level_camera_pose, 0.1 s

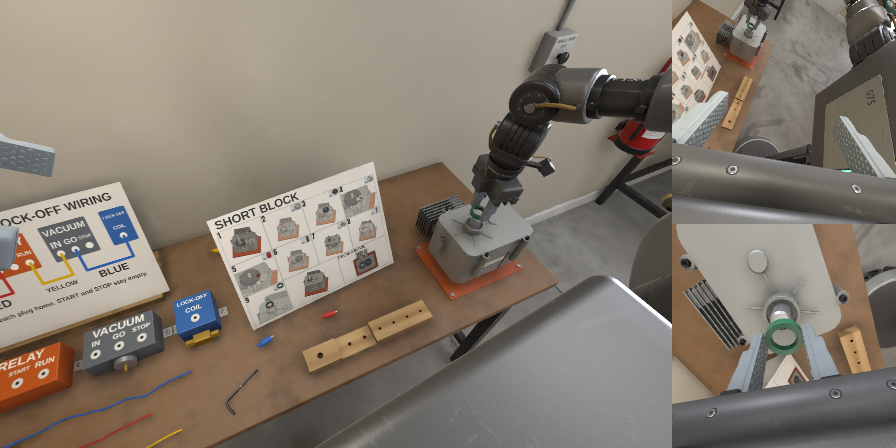R 335 566 518, 0 100 4, 18 4 -98, 37. L -192 138 140, 78 57 26, 47 -26 -84, 110. Base. Camera 802, 0 77 64, 100 0 0
R584641380500600504518504402037 L452535285578557526547474416110 B500500500

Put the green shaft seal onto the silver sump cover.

R585643380500600501515501401000 L452535285578556526547474416110
